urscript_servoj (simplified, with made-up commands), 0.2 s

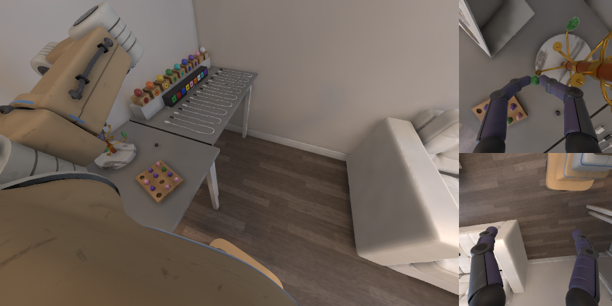R joints -21 139 32 113 -68 39 55, 339 -375 302, 0 0 -100, 0 100 0, 126, tips 0 -74 146, 0 74 147. L joints 107 26 102 94 56 19 21, 165 672 138, -22 14 -97, 56 83 -1, 10, tips 0 13 145, 0 -14 145. Torso joints 477. Base. Head 32 50. Camera 88 42 582, 54 34 -77, 53 -85 0
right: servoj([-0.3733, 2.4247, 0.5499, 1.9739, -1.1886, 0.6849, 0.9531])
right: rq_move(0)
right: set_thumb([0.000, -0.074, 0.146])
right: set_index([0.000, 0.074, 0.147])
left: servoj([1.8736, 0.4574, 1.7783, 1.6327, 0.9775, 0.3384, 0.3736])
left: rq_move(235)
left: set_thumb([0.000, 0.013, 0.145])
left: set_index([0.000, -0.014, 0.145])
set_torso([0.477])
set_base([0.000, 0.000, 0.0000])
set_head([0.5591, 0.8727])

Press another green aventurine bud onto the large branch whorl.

right: servoj([-0.3742, 2.4256, 0.5500, 1.9734, -1.1886, 0.6846, 0.9532])
left: servoj([1.8807, 0.4804, 1.7683, 1.6098, 0.9838, 0.3351, 0.3542])
left: rq_move(255)
left: set_thumb([0.000, -0.004, 0.137])
left: set_index([0.000, 0.011, 0.133])
set_base([0.000, 0.000, -0.0002])
set_head([0.5572, 0.8732])
